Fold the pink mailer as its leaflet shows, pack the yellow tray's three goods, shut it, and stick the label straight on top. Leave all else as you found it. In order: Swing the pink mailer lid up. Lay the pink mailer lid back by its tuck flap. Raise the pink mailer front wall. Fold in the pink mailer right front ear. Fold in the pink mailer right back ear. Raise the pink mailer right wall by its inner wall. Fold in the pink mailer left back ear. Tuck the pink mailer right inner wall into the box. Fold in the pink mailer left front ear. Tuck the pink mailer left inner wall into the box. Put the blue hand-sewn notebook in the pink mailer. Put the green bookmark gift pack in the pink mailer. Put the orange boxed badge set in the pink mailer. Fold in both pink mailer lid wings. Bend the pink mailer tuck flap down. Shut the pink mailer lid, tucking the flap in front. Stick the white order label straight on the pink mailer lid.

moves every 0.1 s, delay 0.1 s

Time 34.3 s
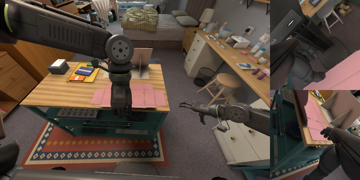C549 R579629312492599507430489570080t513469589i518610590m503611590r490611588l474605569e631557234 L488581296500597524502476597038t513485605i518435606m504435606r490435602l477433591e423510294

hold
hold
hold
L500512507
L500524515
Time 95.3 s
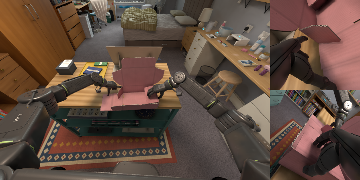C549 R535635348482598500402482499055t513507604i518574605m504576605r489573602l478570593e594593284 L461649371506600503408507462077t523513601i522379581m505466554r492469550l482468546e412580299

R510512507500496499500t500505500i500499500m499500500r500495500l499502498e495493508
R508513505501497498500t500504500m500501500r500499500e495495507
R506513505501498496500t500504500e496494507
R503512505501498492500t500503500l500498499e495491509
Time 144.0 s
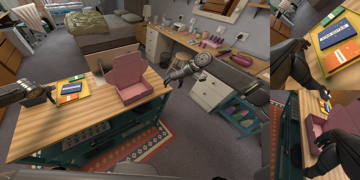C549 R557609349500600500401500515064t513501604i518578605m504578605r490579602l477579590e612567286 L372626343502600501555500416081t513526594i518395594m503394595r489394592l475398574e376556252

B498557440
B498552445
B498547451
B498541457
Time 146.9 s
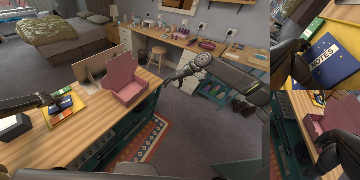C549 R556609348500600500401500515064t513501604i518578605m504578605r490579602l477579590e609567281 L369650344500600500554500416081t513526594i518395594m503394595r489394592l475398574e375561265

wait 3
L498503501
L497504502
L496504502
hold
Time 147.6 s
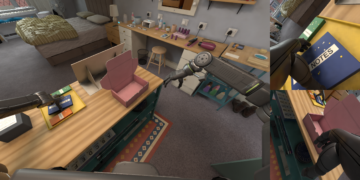C549 R556609348500600500401500515064t513501604i518578605m504578605r490579602l477579590e609567281 L368650344500600500554500416081t513526594i518395594m503394595r489394592l475398574e375561265

hold
hold
Li500504503m500505503r500504503l501504504
Li500509507m500510507r500510507l501509508
Li500512508m500512508r500512508l501511509
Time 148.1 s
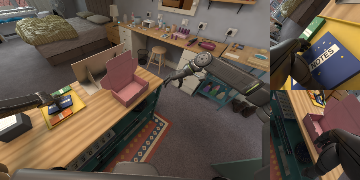C549 R556609348500600500401500515064t513501604i518578605m504578605r490579602l477579590e609567281 L368650345500600500554500416081t513527594i518395594m503395596r489395593l475399575e375562266

Lt500498502i500503502m501500500r500504503l500503503
Lt500489506i500502500m500504500r500503502l500502502
hold
L499503500r500502501
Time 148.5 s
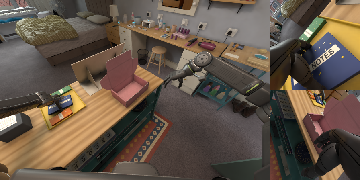C549 R556609348500600500401500515064t513501604i518578605m504578605r490579602l477579590e609567281 L368650345500600501554501416081t513525596i518403600m503399599r489404599l476406582e375562266

Li500503501m500504502r500504501
L501497500i500505502m500505502r500505502l500501501
L506477500t499495502
L516460499t499494503i500506503
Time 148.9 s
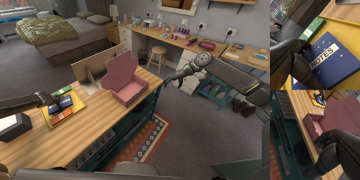C549 R556609348500600500401500515064t513501604i518578605m504578605r490579602l477579590e609567281 L368650345500600500554500416081t514519598i518403599m503401599r489404599l476408583e375561265

L534456494500499500500t498493503i500507503m500502501r501506502
L550464488t498492503
L562476485500499500500t498490504i500507503
L567484483t498489504i500508503m500502501
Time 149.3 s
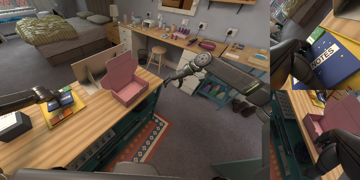C549 R556609348500600500401500515064t513501604i518578605m504578605r490579602l477579590e609567281 L377638343500600500555500416081t513520599i518404600m503404601r489405600l476409584e373558259

L569490482499499499500t498488504e503496511
L570491481t499487504i500509503m500503500e506496519
L571491480500499499500
L571492480500499500500t499486504i499510503r500507502
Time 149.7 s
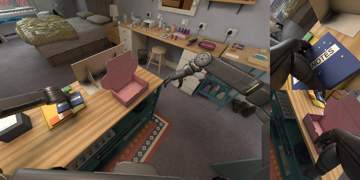C549 R556609348500600500401500515064t513501604i518578605m504578605r490579602l477579590e609567281 L399633338500600500556500417081t513519599i518404600m503404601r489405600l476409584e373558260

L571492480t499485505i499511504m500504501
L572492483499499499500e525496551
Re503500496 L574491487499498499500t498483505i500513504m501505501r501507502e540474569
L573490493499496499500e558453581
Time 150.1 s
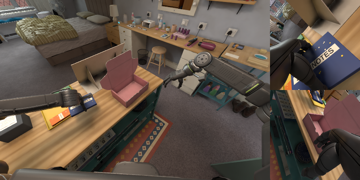C549 R556609348500600500401500515064t513501604i518578605m504578605r490579602l477579590e609567281 L422630332500600501557501418081t514519599i517404600m503405601r489405600l476409584e377558270

L570488499500494500500t498480505i500514504e577445583
L567487505500493501500e585449573
L567488512500493501500t498478505i500514504m500505501e591458561
L565490521500493501500t498478506i500515505m500506502e594465549
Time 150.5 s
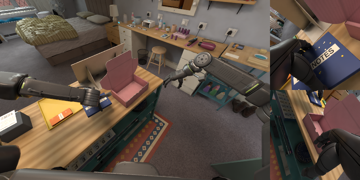C549 R556609348500600500401500515064t513501604i518578605m504578605r490579602l477579590e609567281 L446627330501600500561500421081t513518599i518405600m504405601r489405600l476409584e396544294

L561494532500494500500t498477506i500517505m500507502r501508502e590472537
L555497543500494500500e581487528
L551499551500495500500t498475506i499518505e569501521
L548501555500495499500t498473506m500507501r500507502e562513517
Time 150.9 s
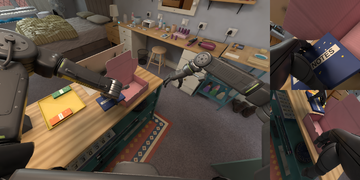C549 R555609348500600500401500515064t513501604i518578605m504578605r490579602l477579590e608567281 L466625340500600500567500426081t513519599i518405600m503405601r490405600l476409584e422535307

L547501556500496499500
L546502556501496499500t498471506i500519504m500508501
L545502557501496500500
L541502551501496499500t499469506i500521505m500509502r501508503
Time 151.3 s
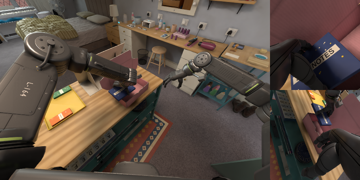C549 R555609348500600500401500515064t513501604i518578605m504578605r490579602l477579590e608567281 L482625358500600499571499430081t513519599i518405600m503405601r489405600l476409584e440540312

L527501535
Lt499468506i499522505r501509503
L502500505t498467506i499523505m500510502r501511503
hold
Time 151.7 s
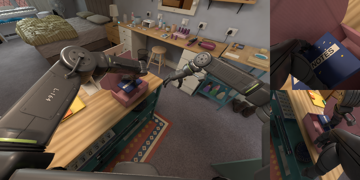C549 R555609348500600500401500515064t513501604i518578605m504578605r490579602l477579590e608567281 L492625371500600499574499433081t513518599i518405600m503405601r489405600l476409584e453549312

L498500499501500500500t498465506i500525505m500511502
hold
L497509500
L495522502
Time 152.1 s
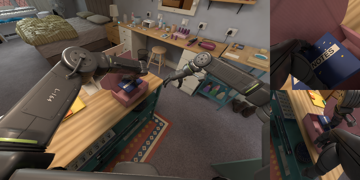C549 R555609348500600500401500515064t513501604i518578605m504578605r490579602l477579590e608567281 L493625372500600500574499433081t513519599i518405600m503405601r489406600l476409584e454549313

L494534502
L494542502
L496546501501500500500e514542496
L497547500t498466506r500511503e514547494
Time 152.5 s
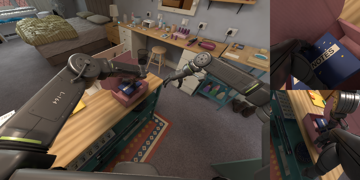C549 R555609348500600500401500515064t513501604i518578605m504578605r490579602l477579590e608567281 L492634373500600499574499433081t513519599i518405600m503405601r490406600l476409584e455556313

L498542499e513545492
L498532498e512535492
L498521498
hold
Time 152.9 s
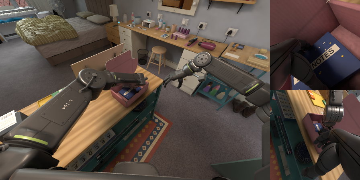C549 R555609348500600500401500515064t513501604i518578605m504578605r490579602l477579590e608567281 L491648373500600500574500433081t513519599i518405600m503405601r489406600l476409584e457569311

hold
hold
hold
L499500499500500500500
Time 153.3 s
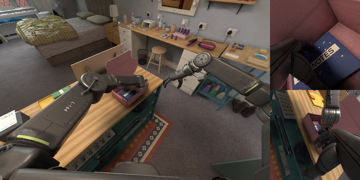C549 R555609348500600500401500515064t513501604i518578605m504578605r490579602l477579590e608567281 L491650373500600501574501433081t513519599i518405600m503405601r489406600l476409584e457572311

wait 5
Li500526505m501511502r501512503
hold
Lt499468506i500522505m501509502r501509503
Lt498488504i500509503m500504501r500504501
Lt500501500i500499500m499500500r500499500
Lt500501499i500499499m499499499r500499499l500499499
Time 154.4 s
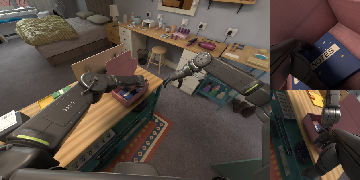C549 R555609348500600500401500515064t513501604i518578605m504578605r490579602l477579590e608567281 L491650373500600501574501433081t513520599i518404600m503405601r489405600l476409584e457572310

Lt499501499i500499499m500498499r500498499l500498498
Lt500501498i500499498m500498498r500498498l500497497
Lt499503498i500496497m500495497r500495497l500496497
Lt499505496i500493496m500495497r500493495l500493494
Lt499503497
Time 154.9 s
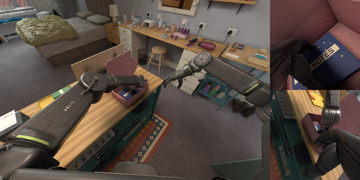C549 R555609348500600500401500515064t513501604i518578605m504578605r490579602l477579590e608567281 L491650373500600501574501433081t513522597i518402597m503402599r489402598l477409583e457572310

Lt500501499i500498499m500496498
L498499499t500499501i500501501m501496499
L498483498m501496499l499497497
L498461498499500499500m501497499
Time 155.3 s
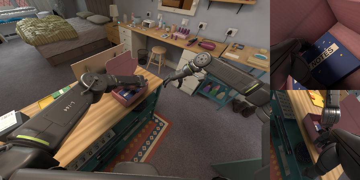C549 R555609348500600500401500515064t513501604i518578605m504578605r490579602l477579590e608567281 L491650373500600501574501433081t512525595i518397595m503398597r489396594l477405580e457571310

L498441497e489457508
L497432495l499497497e491444507
L488439483m500501500e484437503
L477453468e474439499
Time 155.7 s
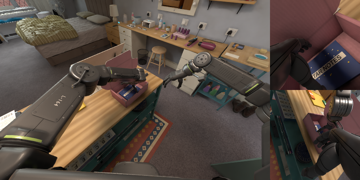C549 R555609348500600500401500515064t513501604i518578605m504578605r490579602l477579590e608567281 L491635373501600500574500433081t512525596i518398596m504395596r489396594l477404580e452560313

L465471454l499497497e468443495
L457486445499501501500e467451492
L453495441e470456489
L452500439l499497497e470465488
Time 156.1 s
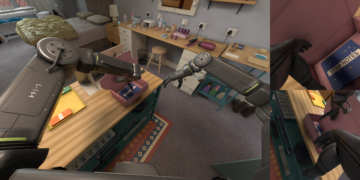C549 R555609348500600500401500515064t513501604i518578605m504578605r490579602l477579590e608567281 L483623361501600501573500432081t512525595i518398596m504396596r489396594l477404579e440541312

L452502439e468473487
L451503440499500500500e466482487
L446505447499501500500e461487485
L439507457e457491482
